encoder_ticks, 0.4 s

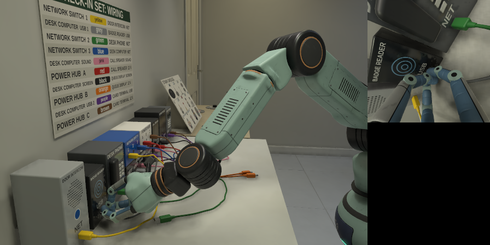R joints -36 39 87 74 -40 128, 651 320 37, 87 -7 -49, -49 7 -87, 1, tips 0 13 133, 6 0 141, -6 -2 141. Torso joints 115. Base. Camera 354 902 381, 18 -96 -22, -98 -19 -1
1634,2487,3037,2885,1590,3504,1,0,13,133,6,0,141,-6,-2,141,115,0,0,2048

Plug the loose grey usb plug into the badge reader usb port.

1633,2486,3040,2883,1590,3507,0,0,-4,146,6,4,147,-4,3,147,115,0,0,2048
